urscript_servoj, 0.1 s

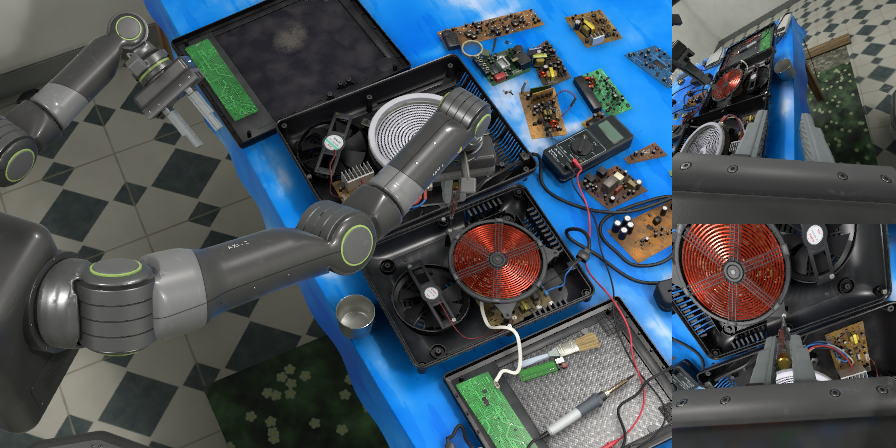R joints 53 39 34 28 -94 131, 636 -529 163, 0 0 -100, -48 88 0, 14. L joints 55 -7 44 65 -100 55, 576 -108 223, -38 -80 -46, -60 59 -54, 35. Torso joints 694. Camera -436 -741 1699, 51 20 -83, 34 -94 -2
servoj([0.9285, 0.6852, 0.5931, 0.4905, -1.6480, 2.2919]) # right
rq_move(223) # right
servoj([0.9663, -0.1277, 0.7680, 1.1364, -1.7398, 0.9682]) # left
rq_move(174) # left
set_torso([0.694])

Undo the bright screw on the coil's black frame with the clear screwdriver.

servoj([0.9387, 0.6846, 0.5694, 0.4872, -1.6382, 2.7802]) # right
rq_move(255) # right
